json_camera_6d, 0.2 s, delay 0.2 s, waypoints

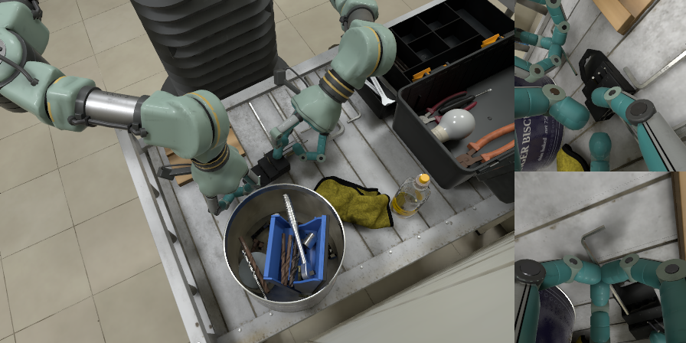R -47 45 679, 16 46 87, 44 -83 35, 0, tips 0 -7 132, 7 4 132, -7 4 132. L 43 -36 689, -58 68 44, -22 -65 73, 10, tips 0 -1 146, 16 -10 109, -16 -9 108. Base. Camera 643, -12 -43 -90
{"right": {"position": [-0.047, 0.045, 0.679], "rotation": [-0.882, -0.330, 0.335, 0.442, -0.825, 0.351], "gripper": 0.000, "thumb": [0.000, -0.007, 0.132], "index": [0.007, 0.004, 0.132], "middle": [-0.007, 0.004, 0.132]}, "left": {"position": [0.043, -0.036, 0.689], "rotation": [-0.782, -0.328, -0.531, -0.219, -0.652, 0.726], "gripper": 0.010, "thumb": [0.000, -0.001, 0.146], "index": [0.016, -0.010, 0.109], "middle": [-0.016, -0.009, 0.108]}, "base": [0.000, 0.000, 0.000]}

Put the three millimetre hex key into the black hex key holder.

{"right": {"position": [-0.034, 0.037, 0.683], "rotation": [-0.883, -0.329, 0.335, 0.441, -0.826, 0.351], "gripper": 0.000, "thumb": [0.000, -0.004, 0.130], "index": [0.003, 0.002, 0.129], "middle": [-0.003, 0.001, 0.129]}, "left": {"position": [0.044, -0.032, 0.701], "rotation": [-0.787, -0.313, -0.532, -0.220, -0.664, 0.715], "gripper": 0.022, "thumb": [0.000, 0.018, 0.154], "index": [0.016, -0.010, 0.108], "middle": [-0.016, -0.010, 0.108]}, "base": [0.000, 0.000, 0.000]}
